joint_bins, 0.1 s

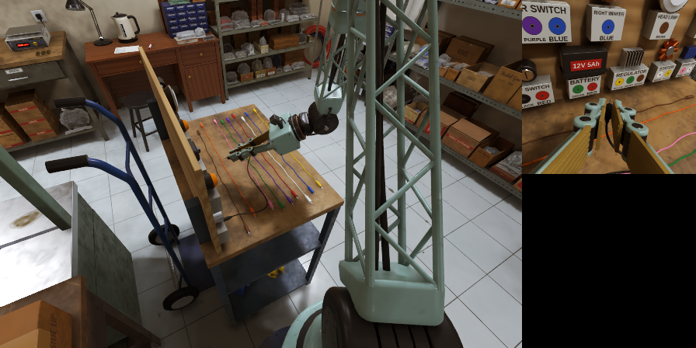R joints 30 46 125 84 61 9, 702 -55 971, 42 76 -50, 88 -48 1, 10. Torso joints 155. Camera 51 174 1585, 61 -31 -73, -46 -89 0

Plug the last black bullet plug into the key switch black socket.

129 128 128 112 130 129 0 128
